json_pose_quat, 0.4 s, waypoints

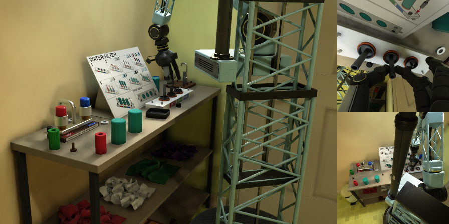R 472 254 954, -2 -25 -97, 92 -39 8, 8, tips 0 -18 175, 30 94 176, 0 13 177, -30 94 176. Camera -1373 762 1400, 92 -25 -30, -25 -97 3
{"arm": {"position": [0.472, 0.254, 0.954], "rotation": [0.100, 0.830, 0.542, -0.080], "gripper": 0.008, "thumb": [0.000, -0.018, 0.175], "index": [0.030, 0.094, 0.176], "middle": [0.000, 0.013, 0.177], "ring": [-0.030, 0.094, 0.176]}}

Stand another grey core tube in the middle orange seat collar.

{"arm": {"position": [0.472, 0.254, 0.944], "gripper": 0.000, "thumb": [0.000, 0.006, 0.163], "middle": [0.000, -0.026, 0.154]}}
